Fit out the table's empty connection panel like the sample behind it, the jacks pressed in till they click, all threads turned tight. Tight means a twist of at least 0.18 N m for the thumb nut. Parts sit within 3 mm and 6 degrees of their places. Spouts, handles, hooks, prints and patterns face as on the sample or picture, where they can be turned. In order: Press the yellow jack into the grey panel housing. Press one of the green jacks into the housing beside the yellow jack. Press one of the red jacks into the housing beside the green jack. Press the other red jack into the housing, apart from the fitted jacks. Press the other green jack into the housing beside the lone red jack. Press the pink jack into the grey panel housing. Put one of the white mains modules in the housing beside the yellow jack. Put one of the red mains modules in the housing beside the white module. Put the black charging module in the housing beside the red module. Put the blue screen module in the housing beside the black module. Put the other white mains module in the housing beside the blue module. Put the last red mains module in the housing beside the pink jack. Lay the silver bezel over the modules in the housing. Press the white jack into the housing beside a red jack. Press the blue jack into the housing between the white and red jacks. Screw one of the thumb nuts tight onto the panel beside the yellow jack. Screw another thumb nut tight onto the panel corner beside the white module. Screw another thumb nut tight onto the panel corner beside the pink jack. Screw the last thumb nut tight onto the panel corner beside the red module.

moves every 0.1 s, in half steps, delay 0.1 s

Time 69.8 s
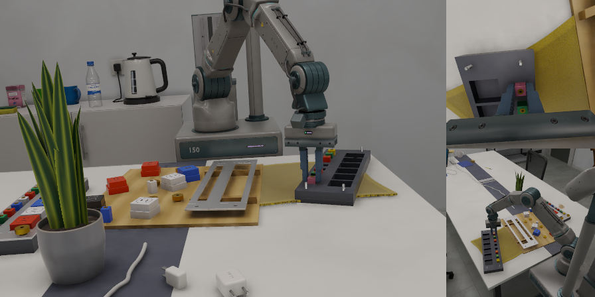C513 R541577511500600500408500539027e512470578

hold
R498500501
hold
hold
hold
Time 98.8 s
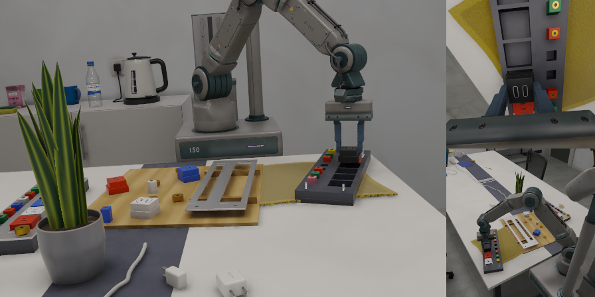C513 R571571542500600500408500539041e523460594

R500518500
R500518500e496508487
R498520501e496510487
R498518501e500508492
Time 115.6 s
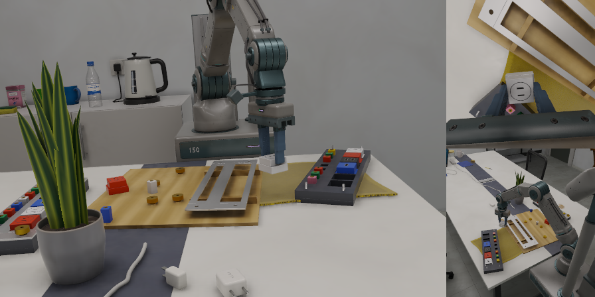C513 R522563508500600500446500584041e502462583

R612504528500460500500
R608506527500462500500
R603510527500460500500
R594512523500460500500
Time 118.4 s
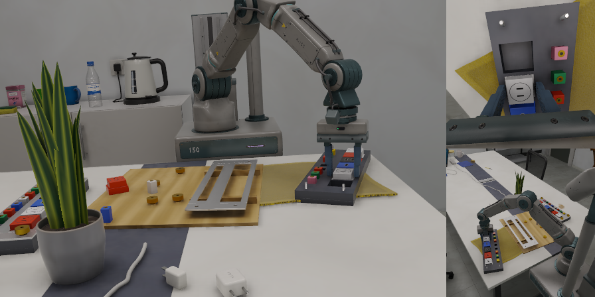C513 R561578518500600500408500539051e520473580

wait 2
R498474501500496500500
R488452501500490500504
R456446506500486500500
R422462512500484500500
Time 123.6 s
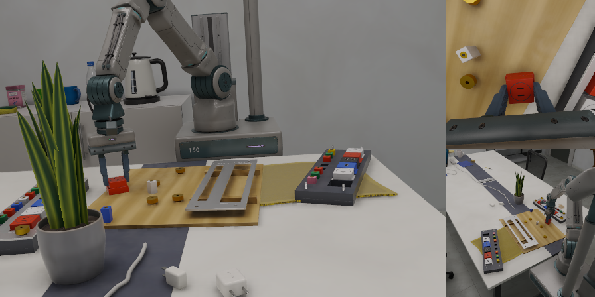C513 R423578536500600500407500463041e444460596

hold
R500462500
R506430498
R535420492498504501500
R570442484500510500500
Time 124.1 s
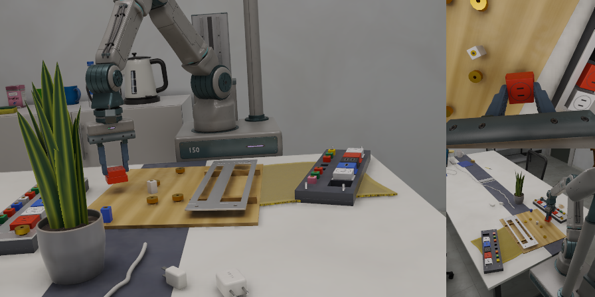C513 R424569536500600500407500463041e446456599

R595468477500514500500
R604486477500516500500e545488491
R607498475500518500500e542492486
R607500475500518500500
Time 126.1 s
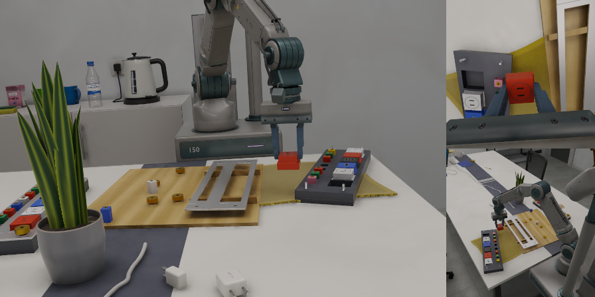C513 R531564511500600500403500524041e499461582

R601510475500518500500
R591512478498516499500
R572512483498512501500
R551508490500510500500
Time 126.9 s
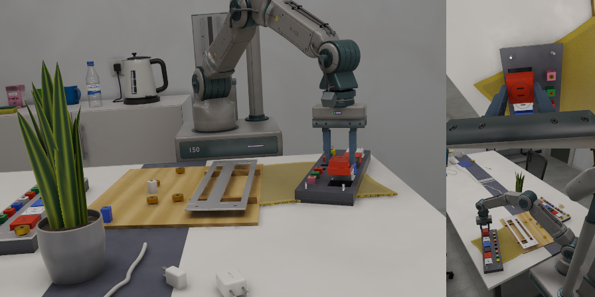C513 R556567506500600500408500539041e516475576

R498502499
R500514500
R500526500
R500530500
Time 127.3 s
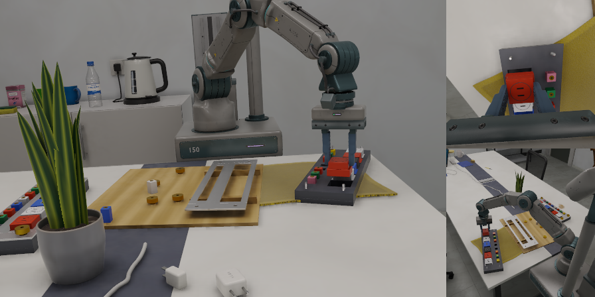C513 R556568505500600500408500539041e516475576

R500526500
R500520500
R500518500
R498516501
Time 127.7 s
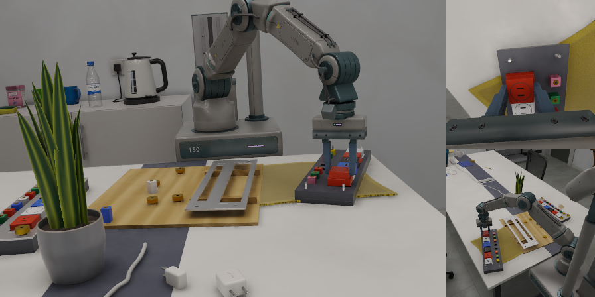C513 R556573505500600500408500539041e517477575

R498520501
R500522500500500500500e496510493
R500514500
R500508500
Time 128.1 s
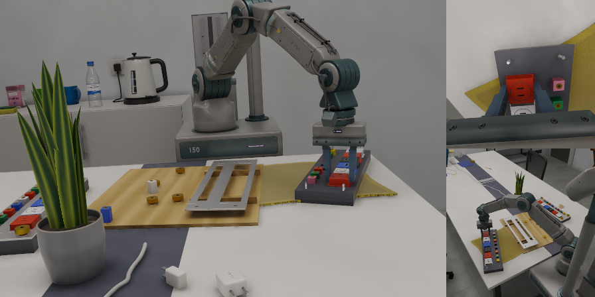C513 R556577505500600500408500539041e517479574

R500502500
hold
hold
R500502500500500500510
hold
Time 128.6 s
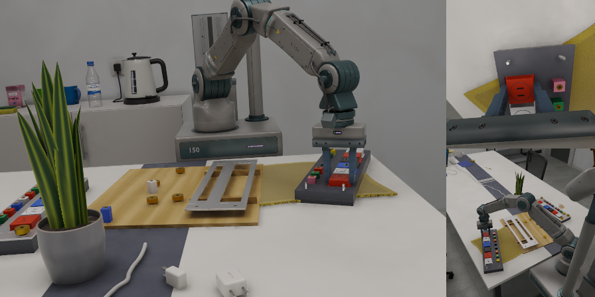C513 R556578505500600500408500539041e516479573

hold
hold
hold
hold
R500474500500498500500
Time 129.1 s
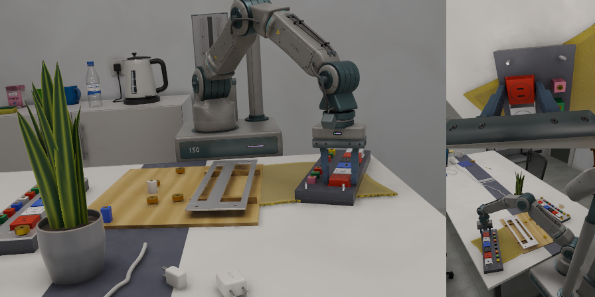C513 R556578505500600500408500539051e517480573

R498446501500496500540
R494414502500494500540
R489402505500492500537
R481392507500490500500
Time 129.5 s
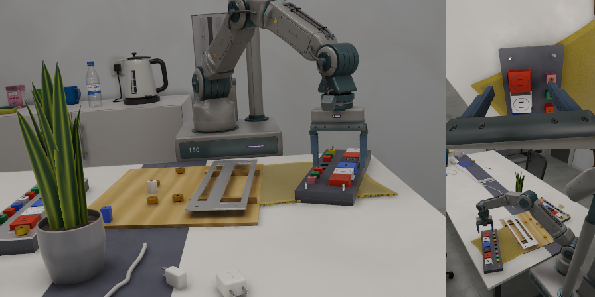C513 R555566506500600500407500536100e515475576

R470392511500490500500
R451400516500490500500
R434416523500492500500
R413448531500492500500
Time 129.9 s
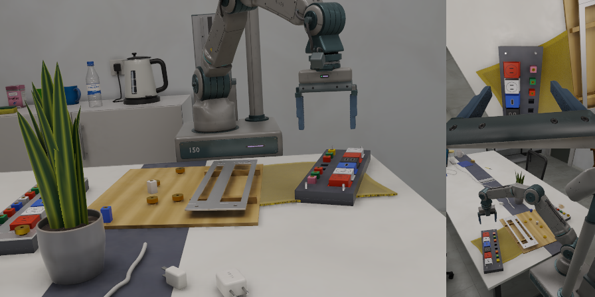C513 R548545508500600499404500529100e509464582

R400478535502492501500
R390496538502490501500
R390500538500490500500
R391502540500490500500
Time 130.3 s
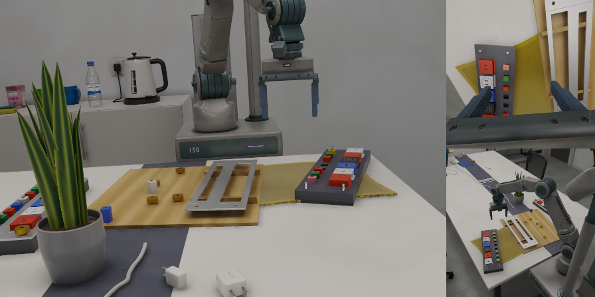C513 R527540515500600500403500523100e498453591

R393504539500492500500
R398506536501492502500
R406508533501492502500
R426508525
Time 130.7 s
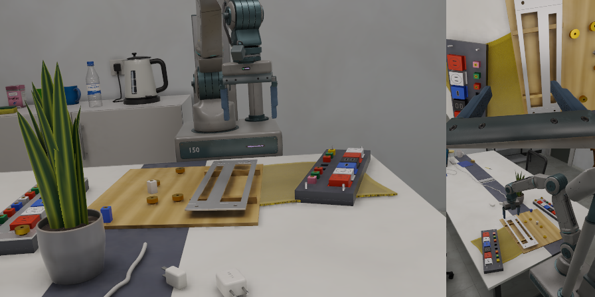C513 R506541523500600499401500517100e489446600

R447506517500496500500
R471502508
hold
R500500500
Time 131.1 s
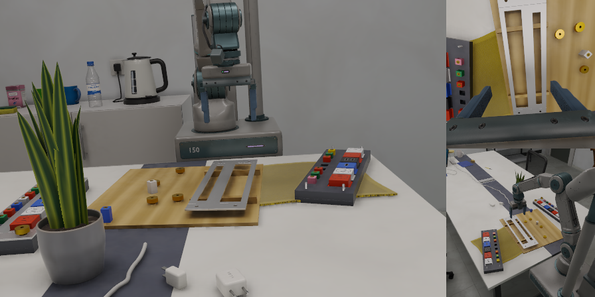C513 R496542526500600499401500514100e485444604

hold
R500504500
R500524500
R500550500
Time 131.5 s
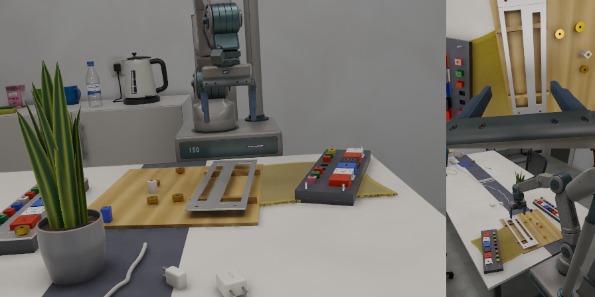C513 R497543526500600499401500514100e485444604

R500580500
R500598500
R502606499
R502600499e496536449
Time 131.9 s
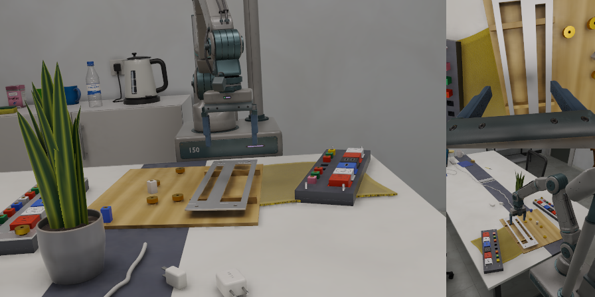C513 R497560526500600500401500514100e485448597

R501580502
R498554501
R500528500500500500500
hold
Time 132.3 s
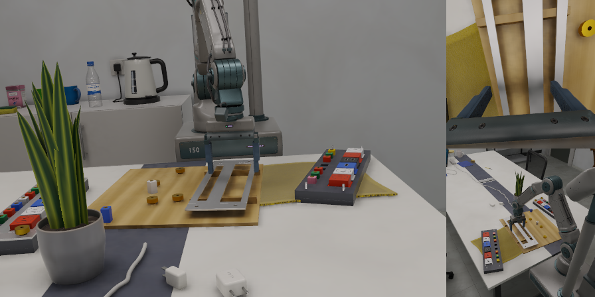C513 R497574526500600500401500514100e484454589

hold
hold
hold
R500510500
R500520500
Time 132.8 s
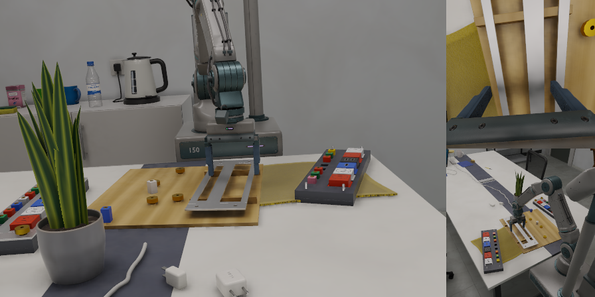C513 R497575526500600500401500514100e485455588

R500524500
R500518500
R500510500
hold
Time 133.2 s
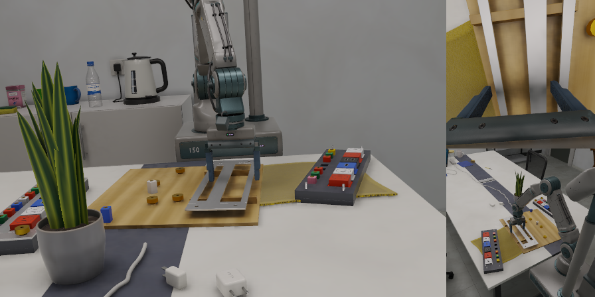C513 R497579526500600500401500514100e485457586

hold
R498500501500500500460
R498500501500500500460
R500500500500500500460
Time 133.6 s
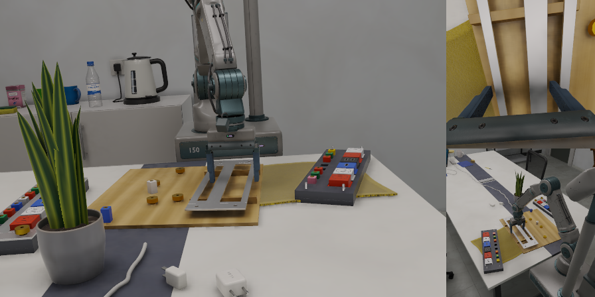C513 R497579526500600500401500514088e485457586

R500500500500500500490
R500500500500500500490
R500500500500500500490
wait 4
R500474500500502500500
R507450502500504500500
R537440506500508500500
R572450511500510500500
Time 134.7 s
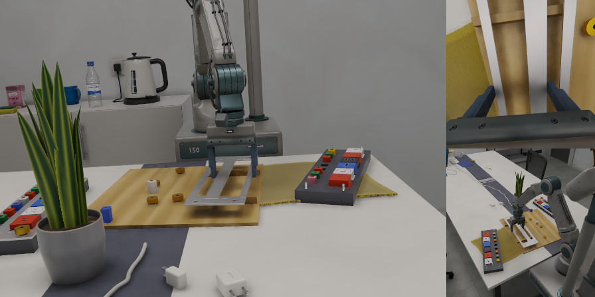C513 R497575526500600500401500516088e485455588

R599468513500510500500
R611484516500510500500
R613496517500510500500
R613498516500508500500
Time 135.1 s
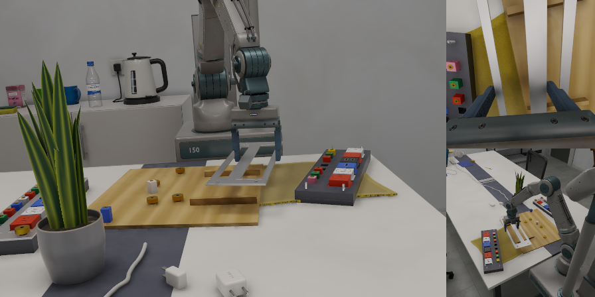C513 R515568529500600500403500523088e493452592

R611498516500508500500
R613500517500510500500
R613502517500510500500
R613504517500510500500
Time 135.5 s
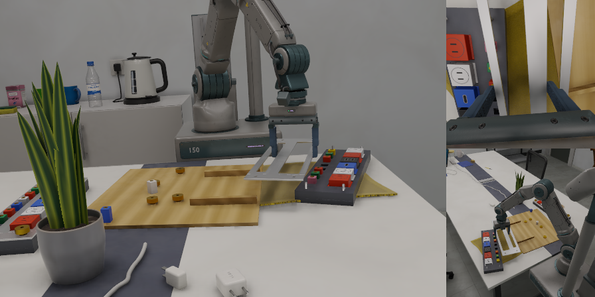C513 R538568532500600500405500530088e505454592

R606508515500508500500
R596512514500508500500
R574510512500506500500
R552506508499506498500
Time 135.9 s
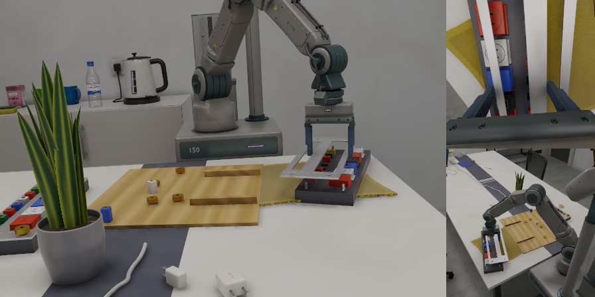C513 R560570535500600500407499536088e517459592

R526502505
hold
R500498500
hold
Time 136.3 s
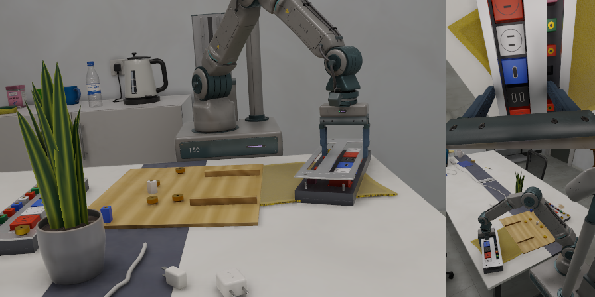C513 R567571537500600500408500539088e521461592

hold
R498504501
R498512501
R498514501
R500510500
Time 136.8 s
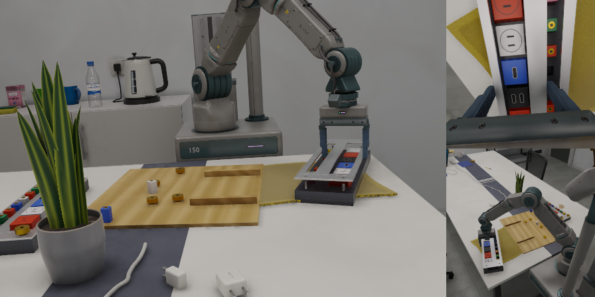C513 R567572536500600500408500539088e521462591

R500506500
R500506500
R500506500501500502500
R499506502
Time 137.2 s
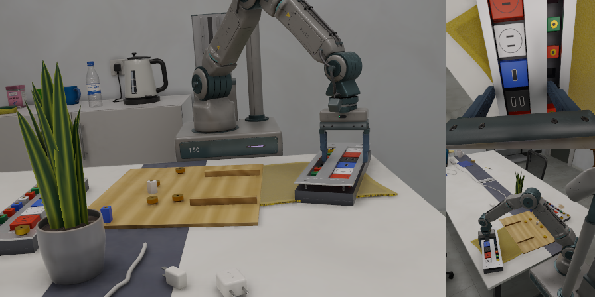C513 R567575536500600500408501539088e522463591

hold
hold
R500498500
hold
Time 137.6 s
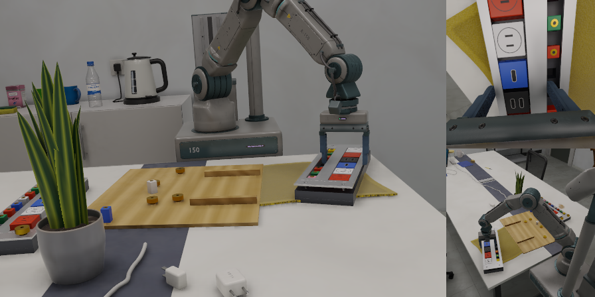C513 R567576537500600500408500539088e523463590

hold
R500504500
R500508500
R500512500
R500512500
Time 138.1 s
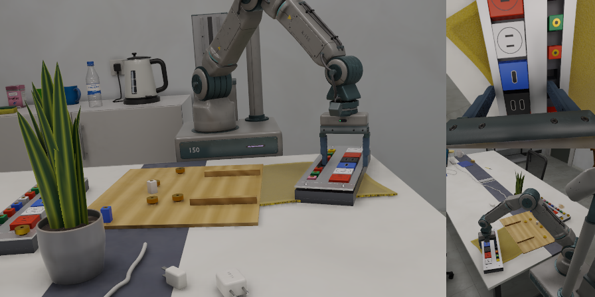C513 R567577536500600500408500539088e523464590

R498508501
hold
hold
hold
R500502500500500500510
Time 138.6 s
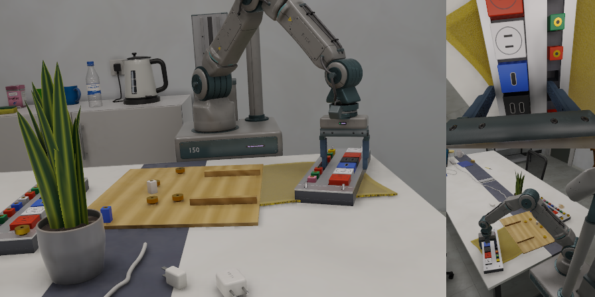C513 R567579536500600500408500539088e523465589

R500502500500500500507
hold
hold
hold
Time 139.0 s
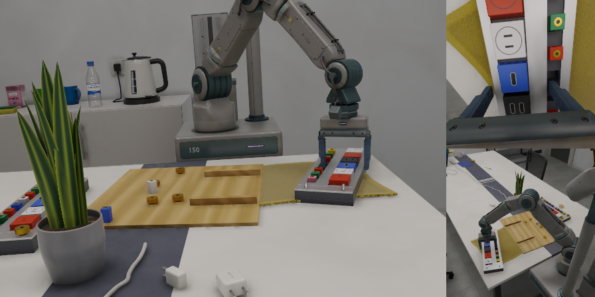C513 R567579536500600500408500539095e523465589

hold
R498476501499502498500
R490452501499506498460
R458444498500510500460
R421456493500512500466
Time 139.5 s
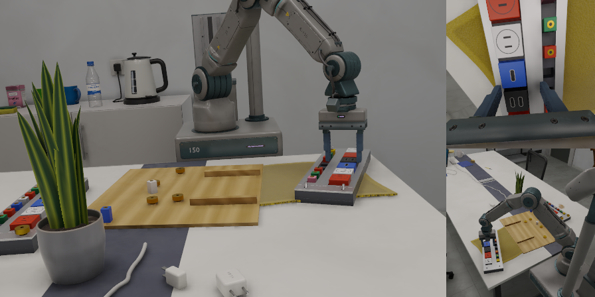C513 R565573537500600500409500541055e522462591

R393476491500512500500
R385488491500512500500
R383498492501512502500e440476503
R383500490500512500500
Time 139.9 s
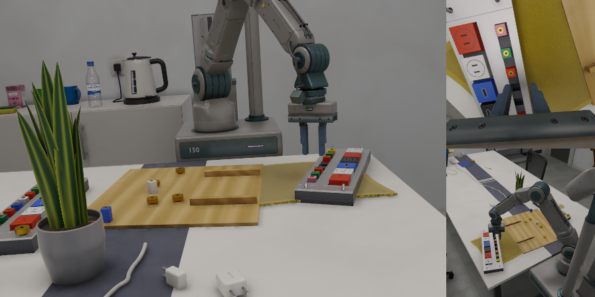C513 R544568535500600500413500549031e512455594

R381500492500512500500
R383500492500512500500
R383500492501512502500
R383500490500514500500
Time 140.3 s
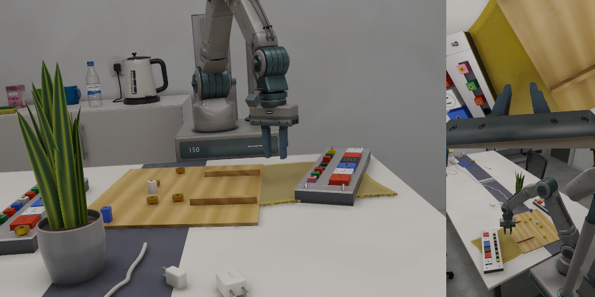C513 R520568533500600500417500556031e500451595

R383500492500514500500
R383500492500512500500
R383500492501512502500
R383498492501512502500
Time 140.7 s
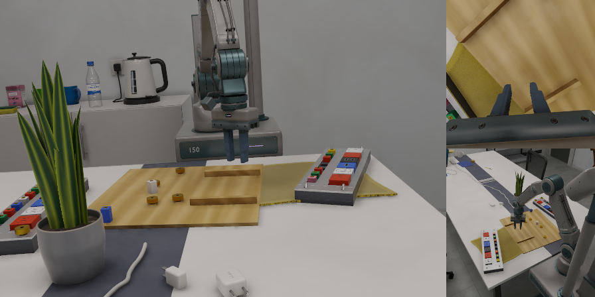C513 R497568531500600500423500563031e490449595

R383500490500512500500
R383502490500512500500
R383506492500512500500
R388510493500512500500
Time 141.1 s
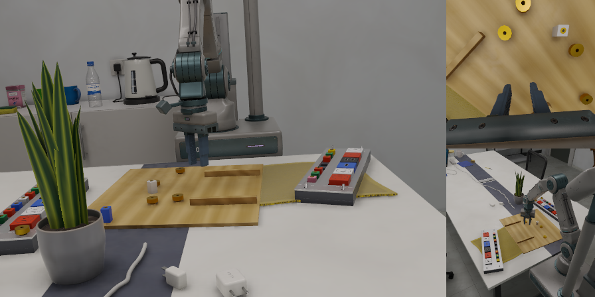C513 R473568529500600500428500570031e480450594

R390514492500512500500
R400516491501512502500
R422516495501508502500
R447514496500506500500
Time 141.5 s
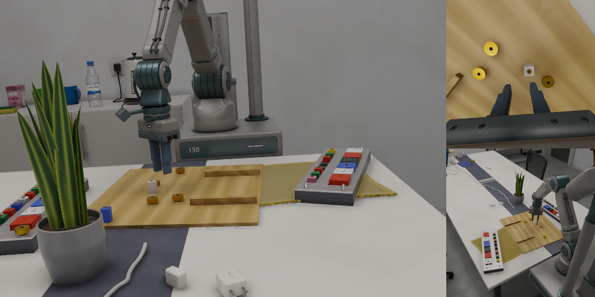C513 R451571528500600500434500576031e471453591

R470508498
hold
hold
hold
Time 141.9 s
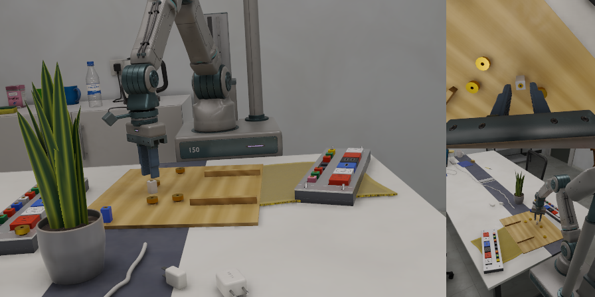C513 R446573528500600500436500577031e467455589

hold
R500512500
R500524500500498500500
R500528500
R500518500
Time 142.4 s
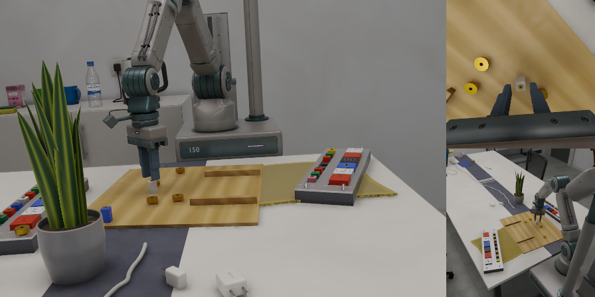C513 R446575528500600500435500576031e467457588

R501510502
R500504500
hold
R500498500500500500469
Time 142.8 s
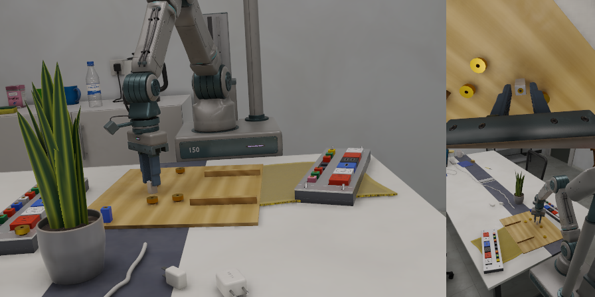C513 R446578528500600500435500576031e467458587

hold
hold
hold
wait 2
R500464500
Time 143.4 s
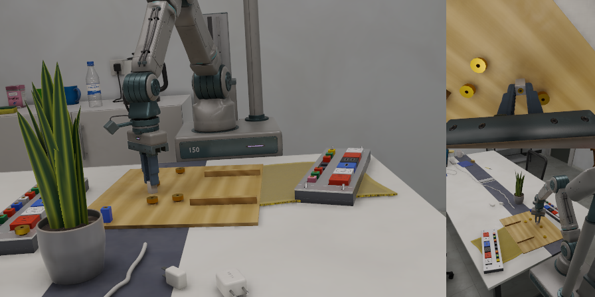C513 R446578528500600500435500576017e467458587

R506430500
R535420507498498501500
R568442512500494500500
R594468515500490500500
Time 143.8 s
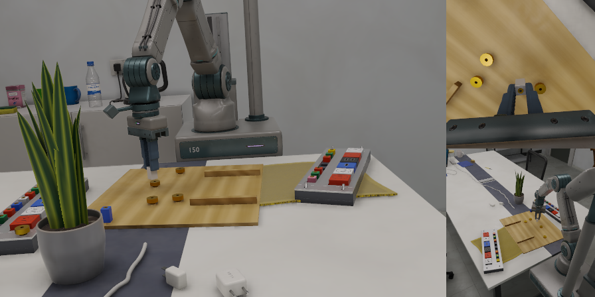C513 R448567528500600500435500576017e469452593

R605486518502488499500
R607496519500486500500
R607500517500486500500
R607500517500486500500
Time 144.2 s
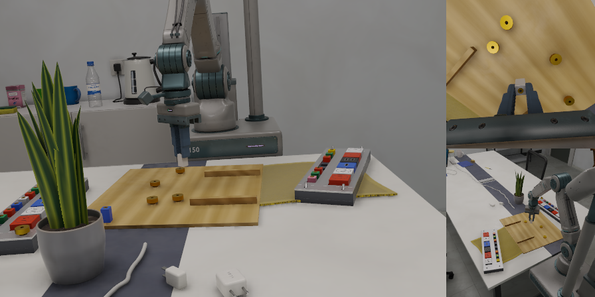C513 R469563532500600500429500570017e479447598

R607500519502486499500
R607500519502486499500
R607500519500488500500
R607500517500488500500
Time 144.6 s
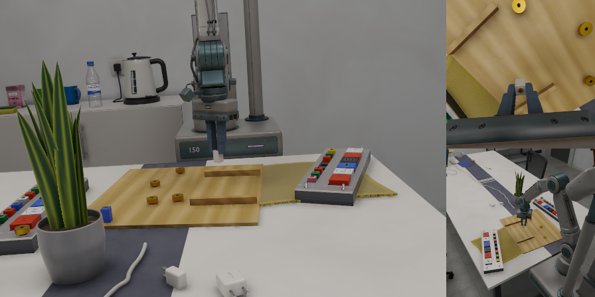C513 R491563535500600500422500563017e487446601

R607500517499486498500
R607500517499486498500e530502502
R605500518499486498500
R605500518500486500500
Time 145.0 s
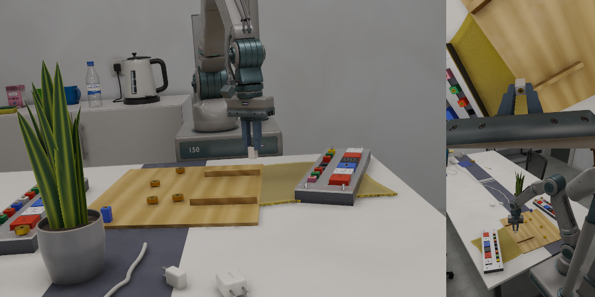C513 R512563539500600500417500555017e494445602

R607502519500488500500
R607504519500488500500
R605506518500486500500
R601510517502486499500
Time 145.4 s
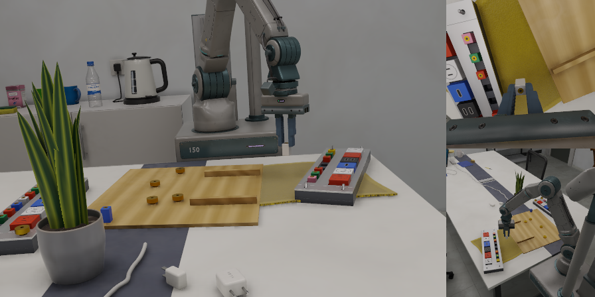C513 R534563543500600500412500548017e503447602

R592512515499488498500
R572512513499492498500
R550508508499494498500
R526504503
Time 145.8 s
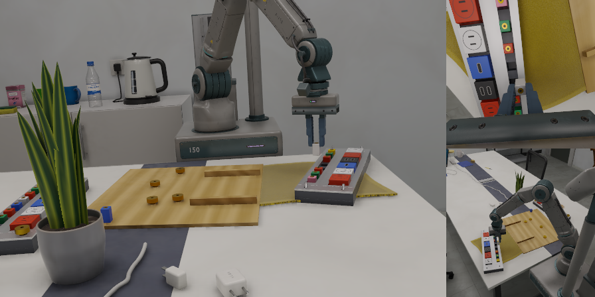C513 R553565546500600500408500540017e511451600

R509500502500498500500
hold
R498500501
hold
hold
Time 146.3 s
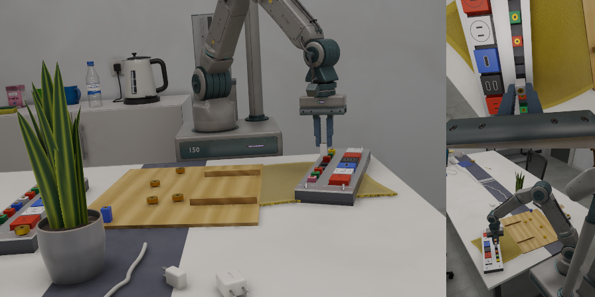C513 R556566546500600500408500538017e513452599

hold
hold
R498500501
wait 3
R500512500
R500524500
R500528500
